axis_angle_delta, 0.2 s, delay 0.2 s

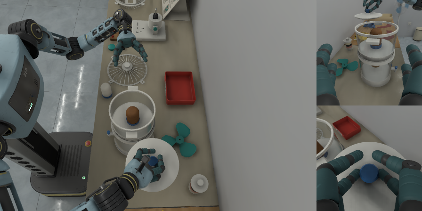R 569 -243 359, 53 63 -56, 76 -65 0, 12, tips 19 -17 129, 19 12 128, -19 21 131, -19 -21 131. L 475 203 331, 19 -97 -15, -98 -18 -5, 112, tips 19 66 131, 19 -66 131, -19 -66 131, -19 66 131. Base. Camera 526 -455 1100, 7 49 -87, 100 -3 7

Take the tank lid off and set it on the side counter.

right position: 4.3 -1.1 -11.6; rotation: -0.01 -0.01 -1.00 16.9; gripper: 1.2; thumb: 0.0 0.0 0.0; index: 0.0 0.0 0.0; middle: 0.0 -1.0 -0.3; ring: 0.0 1.0 -0.3
left position: 0.0 0.0 0.0
base: 0.0 0.0 0.0
